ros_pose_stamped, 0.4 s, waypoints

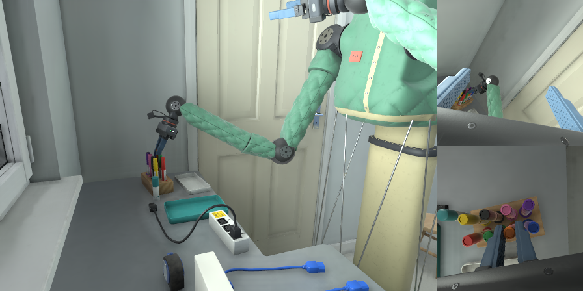R 878 -350 155, 43 6 -90, 14 -99 0, 16. L 579 78 659, 52 -85 -7, -78 -51 36, 110. Camera 1083 837 503, -36 -89 -26, -93 38 0
right_pose: {position: {x: 0.8784, y: -0.3501, z: 0.1547}, orientation: {x: -0.973, y: -0.066, z: -0.221, w: 0.013}}
right_gripper: {position: 0.0160}
left_pose: {position: {x: 0.5792, y: 0.0779, z: 0.6595}, orientation: {x: 0.692, y: -0.236, z: 0.525, w: 0.436}}
left_gripper: {position: 0.1100}

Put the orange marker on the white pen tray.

right_pose: {position: {x: 0.8453, y: -0.3454, z: 0.2078}, orientation: {x: -0.973, y: -0.064, z: -0.222, w: 0.015}}
right_gripper: {position: 0.0086}
left_pose: {position: {x: 0.5787, y: 0.0780, z: 0.6594}, orientation: {x: 0.692, y: -0.236, z: 0.525, w: 0.436}}
